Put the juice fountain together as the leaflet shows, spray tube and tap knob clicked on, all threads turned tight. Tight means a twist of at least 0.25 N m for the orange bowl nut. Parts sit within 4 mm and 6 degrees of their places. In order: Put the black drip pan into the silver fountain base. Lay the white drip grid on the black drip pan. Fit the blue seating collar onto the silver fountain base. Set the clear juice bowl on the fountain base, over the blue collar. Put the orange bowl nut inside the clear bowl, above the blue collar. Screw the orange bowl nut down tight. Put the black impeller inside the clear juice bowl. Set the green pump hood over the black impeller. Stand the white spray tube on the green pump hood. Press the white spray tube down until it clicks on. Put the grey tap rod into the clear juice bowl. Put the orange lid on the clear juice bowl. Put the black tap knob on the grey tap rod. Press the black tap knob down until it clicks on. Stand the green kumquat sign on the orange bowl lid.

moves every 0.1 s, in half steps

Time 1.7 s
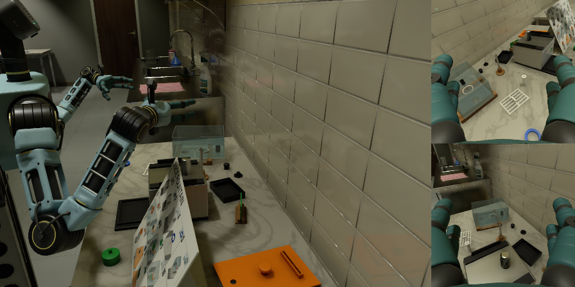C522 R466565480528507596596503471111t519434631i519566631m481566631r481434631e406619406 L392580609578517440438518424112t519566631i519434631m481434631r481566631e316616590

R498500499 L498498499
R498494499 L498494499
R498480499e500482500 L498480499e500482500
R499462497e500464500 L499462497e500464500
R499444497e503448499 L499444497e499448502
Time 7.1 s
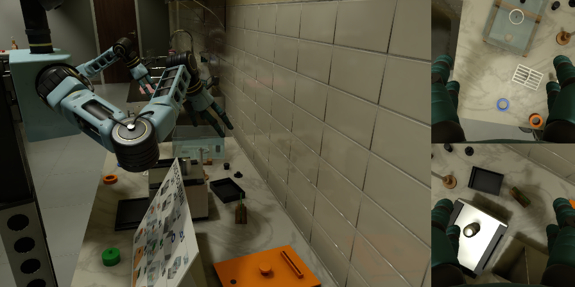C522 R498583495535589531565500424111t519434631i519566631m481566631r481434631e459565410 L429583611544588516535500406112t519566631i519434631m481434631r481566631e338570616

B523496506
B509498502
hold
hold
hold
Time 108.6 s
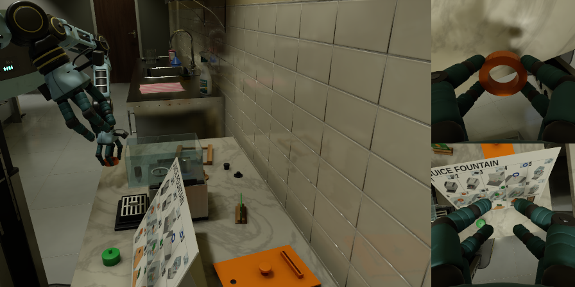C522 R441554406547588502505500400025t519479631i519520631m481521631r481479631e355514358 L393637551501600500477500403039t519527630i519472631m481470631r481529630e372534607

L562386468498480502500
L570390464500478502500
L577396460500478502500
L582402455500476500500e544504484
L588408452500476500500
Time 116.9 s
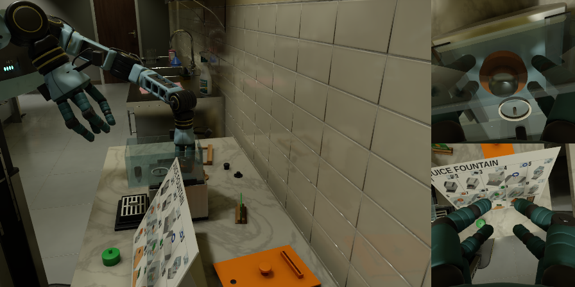C522 R441554405547588503505500400025t519479631i519520631m481521631r481479631e354514358 L472621503500600500496500400063t519540631i519461631m481460631r481540631e416547552

L439504493500468500500
L428504489500466500500
L430502489500470500500
L441504491500478500500
L462502494
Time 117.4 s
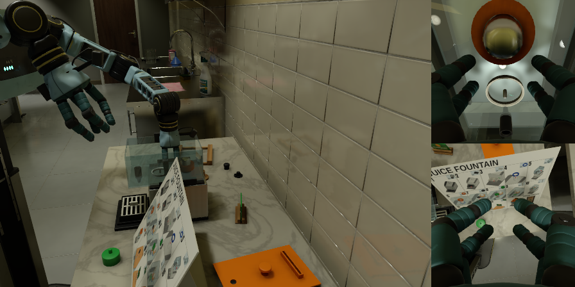C522 R441554405547588503505500400025t519479631i519520631m481521631r481479631e354514358 L460622501501600501517501402063t519540631i519461631m481460631r481540631e413550559

hold
L492500500
hold
hold
hold
Lt500482500i500515500m500516500r500484500
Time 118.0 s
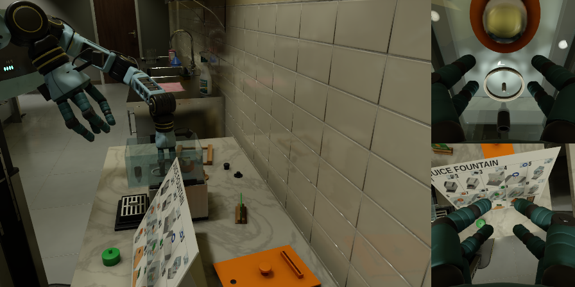C522 R441554405547588502505500400025t519479631i519520631m481521631r481479631e354514358 L457623500500600501520501402063t519540631i519461631m481460631r481540631e412550560

Lt500478502i500512502m500513502r500487502
Lt500479501i500512501m500513501r500487501
Lt500480499i500512501m500513501r500488501
Li500513500m500514499r500488500
L498500502i500513499m500514499r500488500
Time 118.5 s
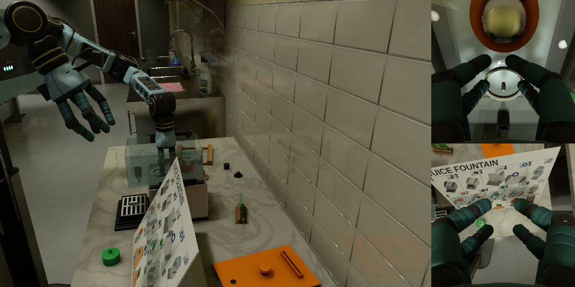C522 R441554405547588503505500400025t519479631i519520631m481521631r481479631e354514358 L457622500500600500520500402012t519509631i519481632m481474633r481527633e412550560

Li500514498m500516497r500485499
Li500511498
hold
L498504502500500500500
hold
hold
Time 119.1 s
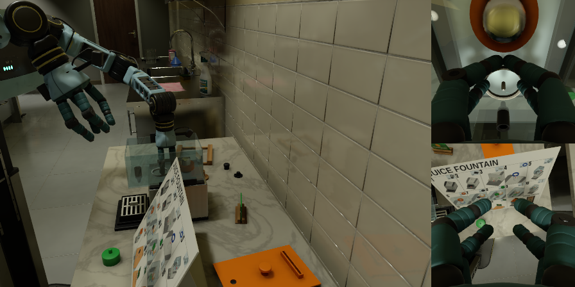C522 R441554405547588502505500400025t519479631i519520631m481521631r481479631e354514358 L457622500500600500520500402000t519507631i519492630m481474634r481527635e412550560

L504504481
L512504462
L526504461
L539504471m500522495r500495499
L526504490r500493499
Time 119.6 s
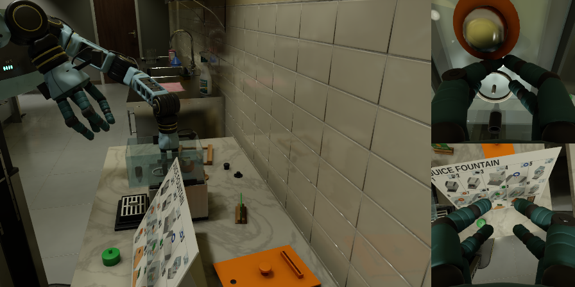C522 R440553406547588502506500400025t519479631i519520631m481521631r481479631e355514358 L460622496499600501519502402000t519507631i519493630m481462635r481515633e414550553

L508502507m500528495
L499504523i500502500r500495499
L496504528
Lm500525496r500491498
Li500499501m500520497r500486496
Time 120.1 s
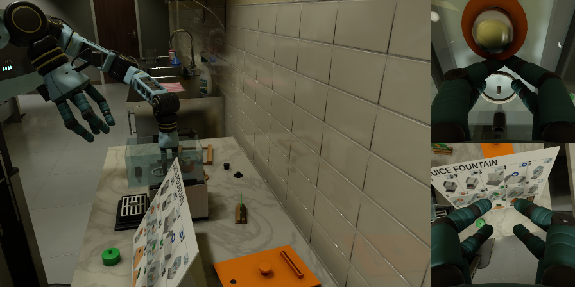C522 R441554405547588503505500400025t519479631i519520631m481521631r481479631e355514358 L460622499500600500519500402000t519508631i519495630m481470635r481519635e413550557

Lm500516497r500482494
Li500498500r500480494
L500500502500500500500i500498500
Li500498499m500515497r500481494
hold
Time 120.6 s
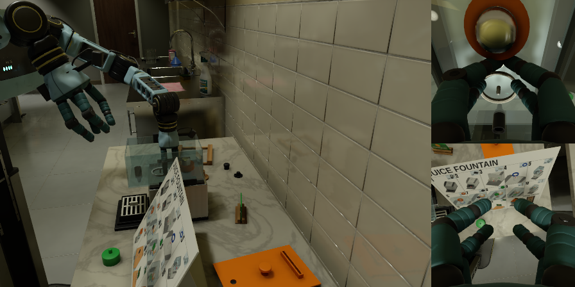C522 R441554405547588503505500400025t519479631i519520631m481521631r481479631e355514358 L460622499499600500519500402000t519508631i519493630m481470635r481518635e413550558

hold
hold
L496498501499500504500
L493494497498500509500i500502501
L494494491497500515500i500503501
L493492485497500515500i500505501
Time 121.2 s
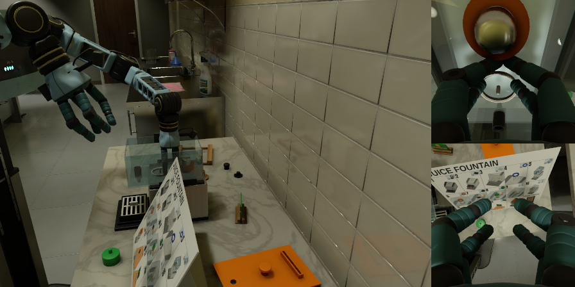C522 R441554405546589502505500400025t519479631i519520631m481521631r481479631e354514358 L460622499496600499520500402000t519507631i519492631m481469635r481518635e414550557

L493492479497500513500i500506500
L498494480i500503499
L501498485i500500499
L501500494500500500500
hold
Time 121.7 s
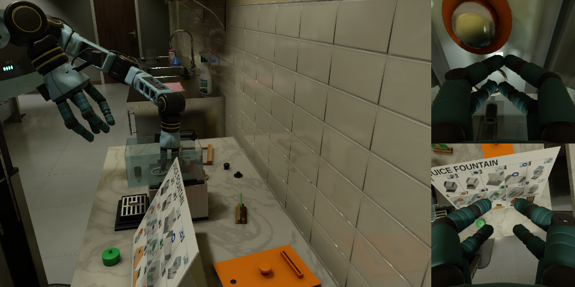C522 R441554405547588503505500400025t519479631i519520631m481521631r481479631e354514358 L459621495490599498520500402000t519508631i519494631m481485632r481501629e415549552

Li500500499
hold
hold
L496502501501500496500
L502504500501500494500
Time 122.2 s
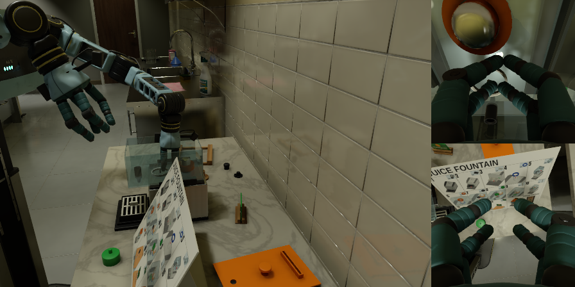C522 R441554405547588502505500400025t519479631i519520631m481521631r481479631e354514358 L459621495491600498520500402000t519508631i519493630m481485632r481501629e415549552

L518502498
L527500502
L515498513
L500500529i500501500
L493500543
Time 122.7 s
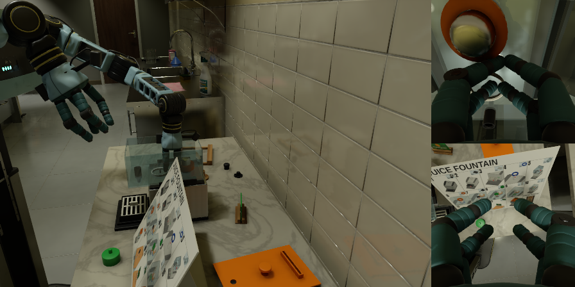C522 R440554405547588503505500400025t519479631i519520631m481521631r481479631e354514358 L461621495493600498519500402000t519508631i519495630m481485632r481501629e415549551

L492500549i500497501
L495500552i500495501
L499500551i500494501
L505500548t500498499
L505500542t501495498i500498500
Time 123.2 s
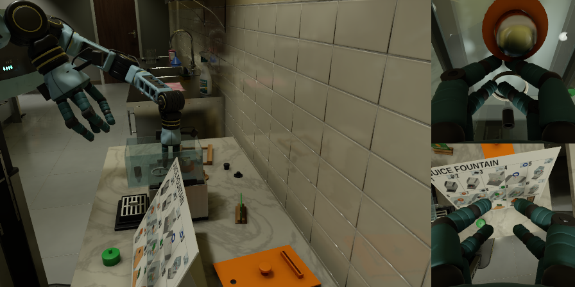C522 R441554405547588503505500400025t519479631i519520631m481521631r481479631e355514358 L459622504493600498519500402002t517509631i519490631m481485632r481501629e413549560

L493500522t502493497i500502500
L484500493t504493497i500504499
L492500446t504496498
L506498417t502500500
L527496426t499504502
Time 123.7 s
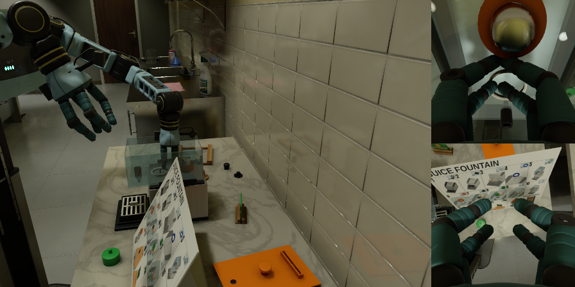C522 R441554406546589502505500400025t519479631i519520631m481521631r481479631e355514358 L459622500493600498520500402000t521503629i519490631m481485632r481501629e414550557

L532496460
L516498498t498502501
L499500525500500498500i500505499
L491500543i500505499
L491502549
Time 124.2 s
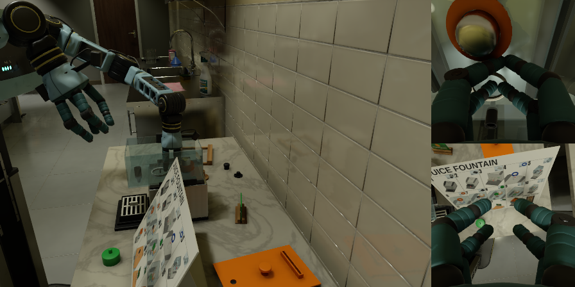C522 R441554405547588503505500400025t519479631i519520631m481521631r481479631e355514358 L461621496493600498520500402000t519508631i519496630m481485632r481501629e415549553

L493500553i500501500
L497500552i500498499
L505500550i500497499
L506500544t501496499
L491500523t502495498i500499500
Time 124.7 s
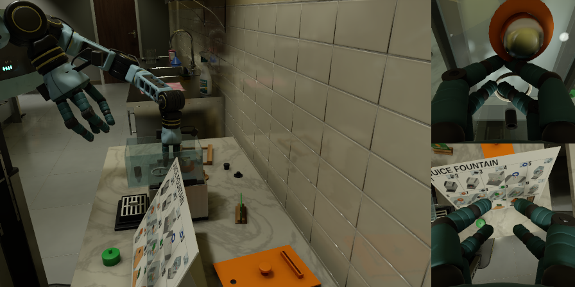C522 R441554405547588503505500400025t519479631i519520631m481521631r481479631e355514358 L460622504493600498519500402000t517509631i519493630m481485632r481501629e413549561

L480500494t503494497i500501501
L488500445t504495497
L504500417t501499499i500502500
L527498426t499502501
L533498462t498502501
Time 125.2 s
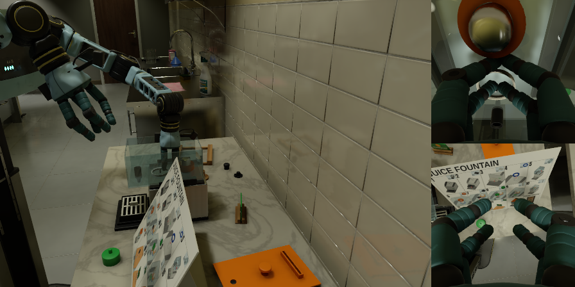C522 R441554406547588502505500400025t519479631i519520631m481521631r481479631e354514358 L460622496493600498520500402000t520505630i519491631m481485632r481501629e415549553

L516498498
L500498527i500504498
L491500543i500504498
L491500551t500499500
L493500553i500500499
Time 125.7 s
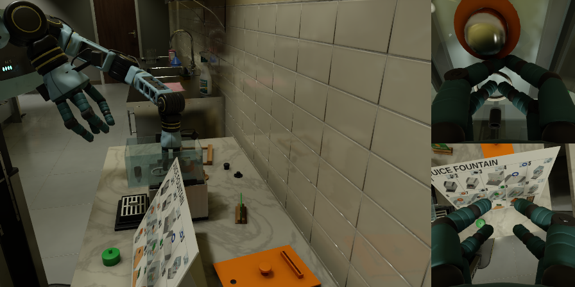C522 R441554405547588503505500400025t519479631i519520631m481521631r481479631e355514358 L460622498493600498520500402000t519508631i519495629m481485632r481501629e414549555

L497500552i500499500
L505500550i500499500
L506500544t500497499
L492500526t502494498
L480500494t503494497
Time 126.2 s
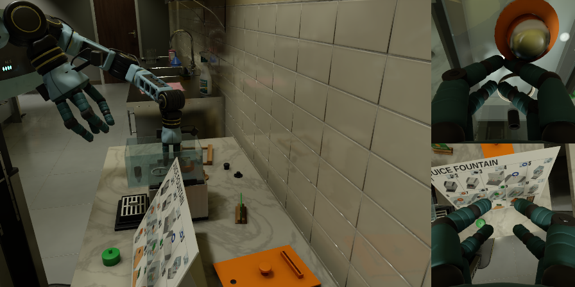C522 R441554405547588503505500400025t519479631i519520631m481521631r481479631e355514358 L460622506493600498519500402000t518507631i519493630m481485632r481501629e413549562

L488500447t504494496
L504498417t501499499
L527498428t499502501
L532498460
L516498498i500503500
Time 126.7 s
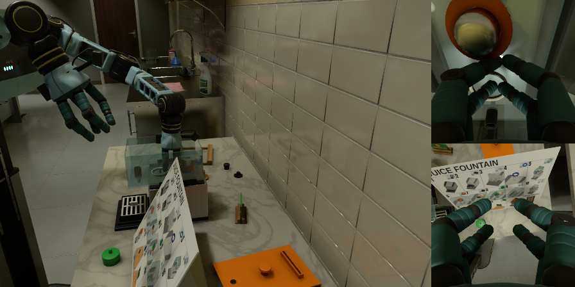C522 R441554405547588502505500400025t519479631i519520631m481521631r481479631e354514358 L461622495493600499520500402000t520506630i519491630m481485632r481501629e415549551

L500498527i500504499
L491500543i500504499
L491500551i500502500
L493500553i500499501
L497500552i500497501
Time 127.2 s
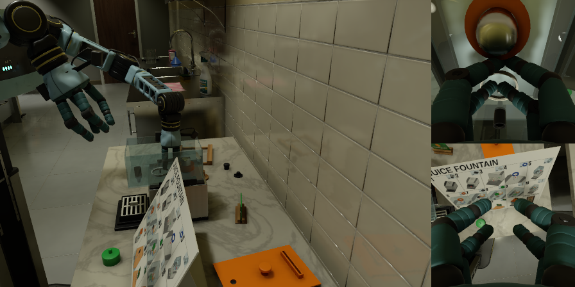C522 R441554405547588503505500400025t519479631i519520631m481521631r481479631e355514358 L460622500493600498520500402000t519508631i519495630m481485632r481501629e414549557

L505500550i500497500
L506500544t500496499i500497499
L491500525t501496499i500500499
L480500494t503495498
L488500445t503496498i500502500
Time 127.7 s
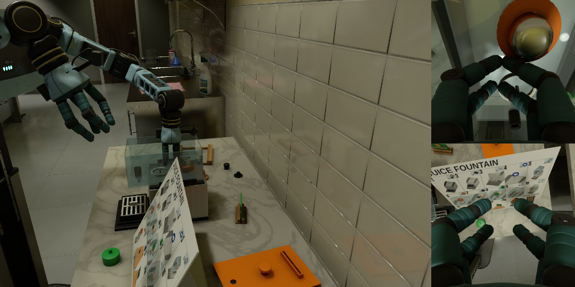C522 R441554405547588503505500400025t519479631i519520631m481521631r481479631e355514358 L459622506493600498520500402000t519505630i519492630m481485632r481501629e413549562

L504500417t501499500
L527498428t500502501
L533498462t499502501
L516498498
L497498525i500503499
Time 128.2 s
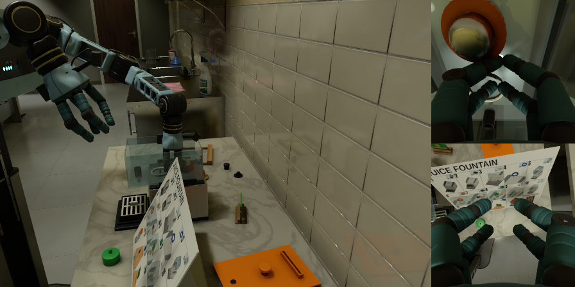C522 R441554405547588503505500400025t519479631i519520631m481521631r481479631e354514358 L462622494493600499520500402000t519507631i519493630m481485632r481501629e415548550

L489500541i500503499
L489500550i500501499
L493500551i500499499e488506540
L497500550i500498500
L505500550i500498500
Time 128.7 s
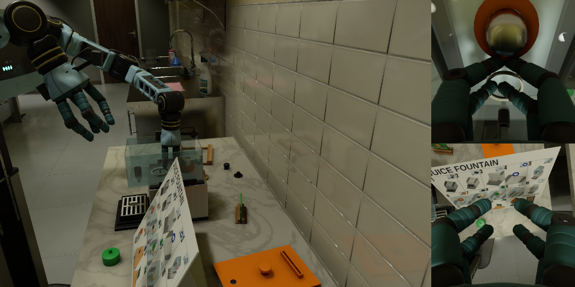C522 R441554405547588503505500400025t519479631i519520631m481521631r481479631e355514358 L460622502493600498520500402000t518508631i519494630m481485632r481501629e413549558

L506500544t500497498
L491500525t501496497i500500501
L480500500t503495497i500501500
L484500473t503496497
L491500459t501499500
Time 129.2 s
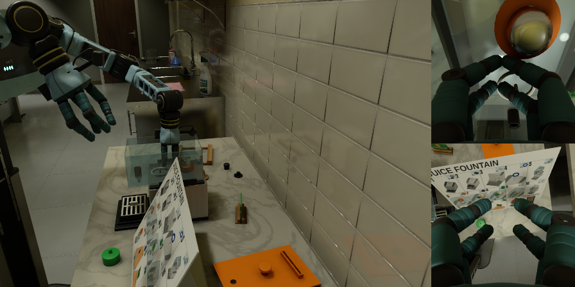C522 R441554405547588502505500400025t519479631i519520631m481521631r481479631e355514358 L458622505493600498520500402000t519506629i519492631m481485632r481501629e412550562

L497498466t499501501
hold
hold
hold
hold
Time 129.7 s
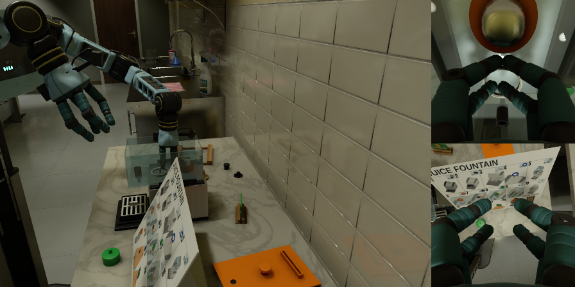C522 R441554405547588503505500400025t519479631i519520631m481521631r481479631e354514358 L458622500493600499520500402000t519507630i519492631m481485632r481501629e413550558

hold
L503498479
L512498461
L526498459
L536498478
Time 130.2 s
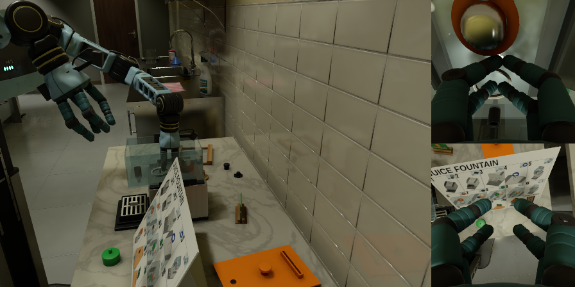C522 R441554405547588502505500400025t519479631i519520631m481521631r481479631e354514358 L460622495493600498520500402000t519507630i519492631m481485632r481501629e414550553

L521500501
L501500524i500502499
L493500543i500501500
L491500551t500499500i500499501
L494502555i500496502
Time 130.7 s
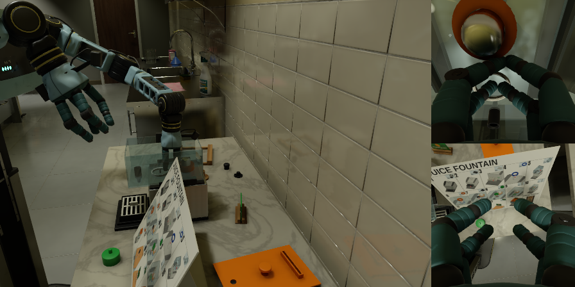C522 R441554405547588503505500400025t519479631i519520631m481521631r481479631e355514358 L460622497493600498519500402000t519509631i519496629m481485632r481501629e414549554

L498500554i500494503
L505500550i500493502
L508500545t501497499
L494500526t502495498i500500499
L482500502t504493497i500504498
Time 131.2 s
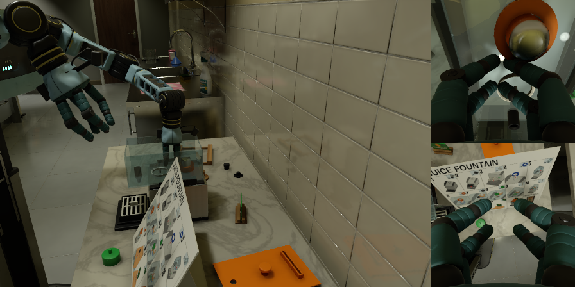C522 R441554405547588503505500400025t519479631i519520631m481521631r481479631e355514358 L460622506493600498519500402001t517507630i519489632m481485632r481501629e413549562

L488500454t505494497
L501500420t502498499
L522498423t499503502
L535496453t497505502i500504499
L521498491t498503501
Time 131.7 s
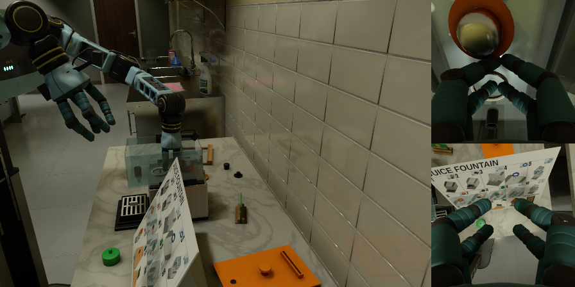C522 R441554405547588502505500400025t519479631i519520631m481521631r481479631e354514358 L462622495493600499520500402000t520505630i519491631m481485632r481501629e415549551

L500500520i500505498
L490500539i500505498
L488500548
L491500551i500499500
L497500552i500497501
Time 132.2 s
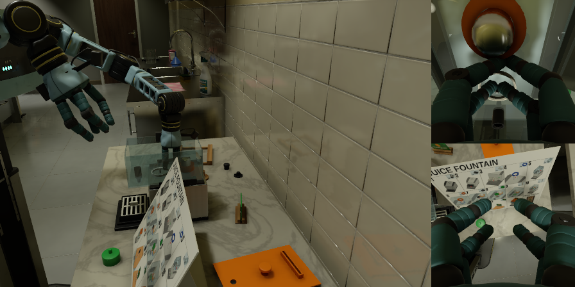C522 R441554405547588503505500400025t519479631i519520631m481521631r481479631e355514358 L460622498493600498519500402000t519509631i519496629m481485632r481501629e414549556

L505500552i500496501
L509500547t500497499i500495501
L497500531t502494499
L485502505t504492497i500501500
L488502457t505493498
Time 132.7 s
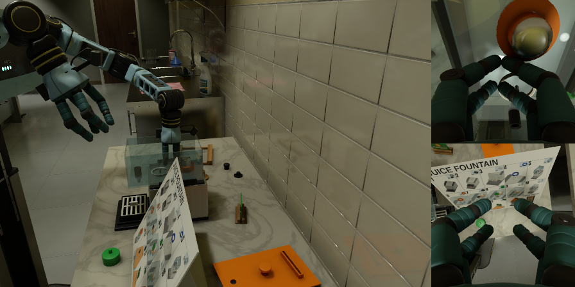C522 R441554405547588503505500400025t519479631i519520631m481521631r481479631e355514358 L459621506493600498519500402000t519504630i519490631m481485632r481501629e413549562

L503502420t504497498
L521498421t503502500i500504499
L534496451t499505501
L521498491t497504501
L505498521i500507497
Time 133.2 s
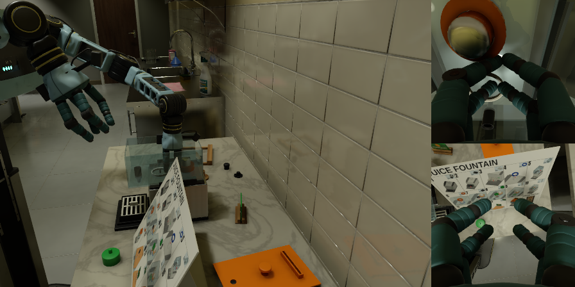C522 R441554405547588503505500400025t519479631i519520631m481521631r481479631e354514358 L462622494493600499520500402000t520506630i519493631m481485632r481501629e415549550

L493500543i500506497
L489500552t499499500i500504497
L491500553i500499499
L498500554i500495501
L505500552i500494501
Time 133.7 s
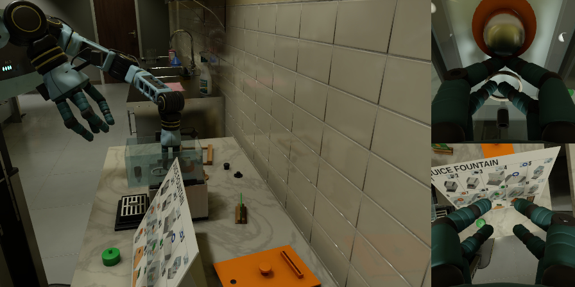C522 R441554405547588503505500400025t519479631i519520631m481521631r481479631e355514358 L460622502493600498520500402000t518509631i519495629m481485632r481501629e414549558

L509500547t501497499i500494502
L494500528t502495499
L482500502t504494498i500500501
L488502454t505496499i500503500
L501500420t503500500i500504499
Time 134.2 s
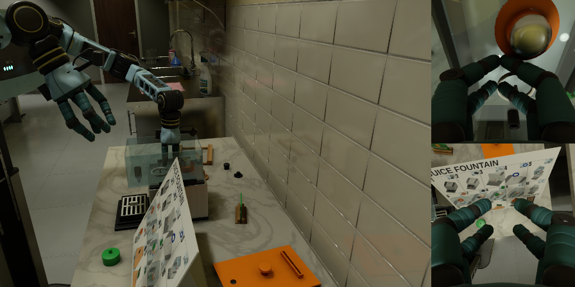C522 R441554406546589502505500400025t519479631i519520631m481521631r481479631e355514358 L459622504493600498520500402000t520502629i519489631m481485632r481501629e413549561

L522498423t500505502
L535496453t497507502
L521498491t497504501i500504499
L500498520t498501500i500505498
L490500539t500498499i500504499
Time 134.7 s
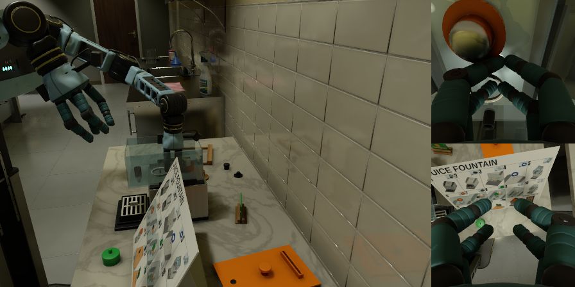C522 R441554404547588503505500400025t519479631i519520631m481521631r481479631e354514358 L462622495493600499520500402000t519509631i519496629m481485632r481501629e415548551

L488500548i500501500
L491502551t500497499i500496502
L495502552i500491503
L506502552i500489503e489504533
L509500547t500497499i500488503
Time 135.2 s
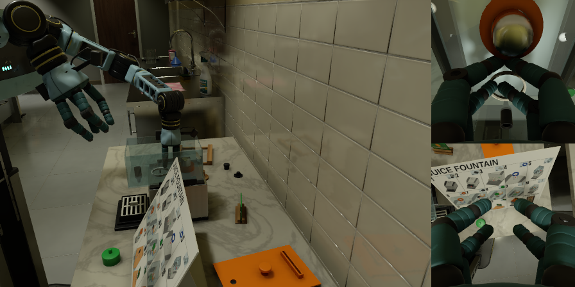C522 R441554405547588503505500400025t519479631i519520631m481521631r481479631e355514358 L460622503493600498519500402001t517509631i519492631m481485632r481501629e413549559

L497500531t502495498i500495501
L485500505t504493497i500503499
L488502456t506494497i500507498
L501500420t505497499
L522498423t503504502
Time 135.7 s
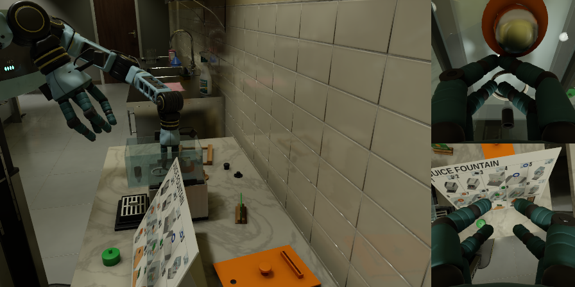C522 R441554406546589502505500400025t519479631i519520631m481521631r481479631e355514358 L459622501493600498520500402000t521501628i519489631m481485632r481501629e413550558

L536496451t499509505i500505499
L523498491t496508503
L503498522t496503501i500507498
L491500543t498499499i500505498
L489500550t499497499i500501499
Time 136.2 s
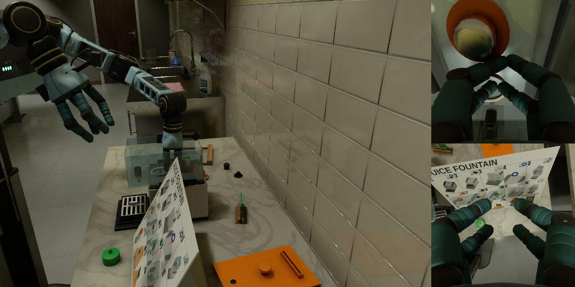C522 R441554405547588503505500400025t519479631i519520631m481521631r481479631e355514358 L462621495493600498520500402000t519510632i519498629m481485632r481501629e415549552

L491502553i500494501
L496502554i500488503
L506500554i500485504
L509500547t501496498i500485504
L496500530t502494497i500495502
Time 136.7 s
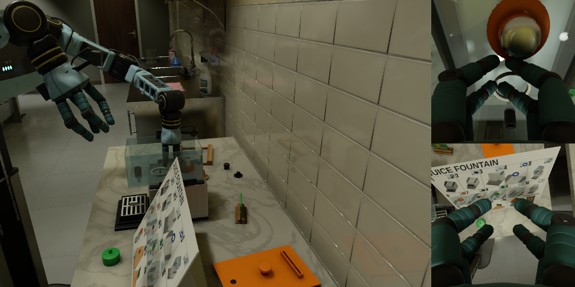C522 R441554405547588503505500400025t519479631i519520631m481521631r481479631e355514358 L460621505493600498519500402007t516509632i519486632m481485632r481501629e413549560

L483502508t505491495i500505499
L485502477t505494496i500509498
L491500459t504498499i500508498
L496496462t500504503
L499496476t497511506
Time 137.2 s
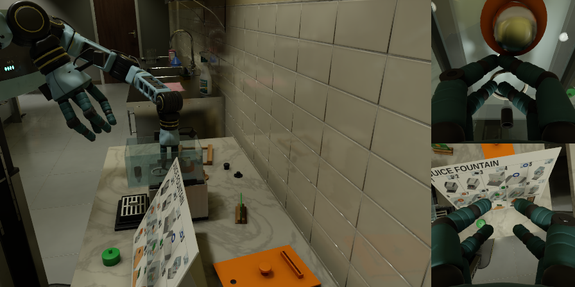C522 R441554406547588502505500400025t519479631i519520631m481521631r481479631e354514358 L458622501493600498520500402000t522502628i519489631m481485632r481501629e413550559

Lt495511505
Lt497503501i500503499
Lt499498499
hold
L498498492t501498499
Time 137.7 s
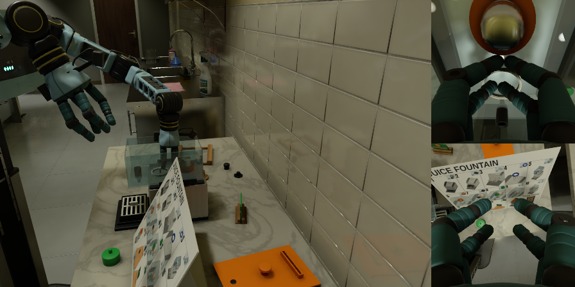C522 R441554405547588502505500400025t519479631i519520631m481521631r481479631e354514358 L459622500493600498520500402000t518508631i519493630m481485632r481501629e413550558

L502500471
L514500462
L532500470t500499500
L529498492
L509498512
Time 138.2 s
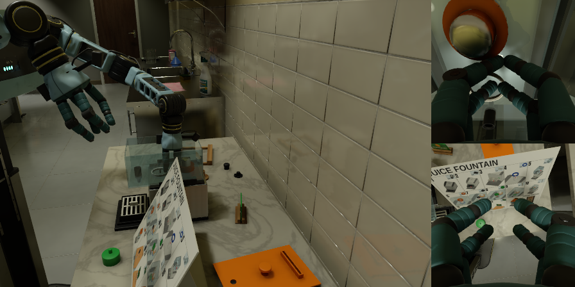C522 R441554405547588503505500400025t519479631i519520631m481521631r481479631e354514358 L462622494492600498520500402000t518508631i519494630m481485632r481501629e415549550

L495498534
L490500545
L491502551t500498499i500494502
L495502552i500492503
L501500551i500491503
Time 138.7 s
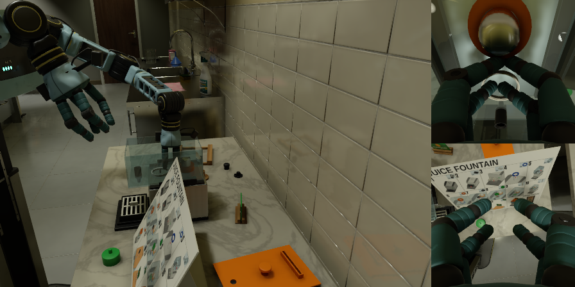C522 R441554405547588503505500400025t519479631i519520631m481521631r481479631e355514358 L460622501493600498520500402000t518508631i519494630m481485632r481501629e414549557

L507500550i500492503
L502500538t502496499i500497501
L488500519t504494498i500503499
L485502479t505494497i500506498
L493502432t505498498
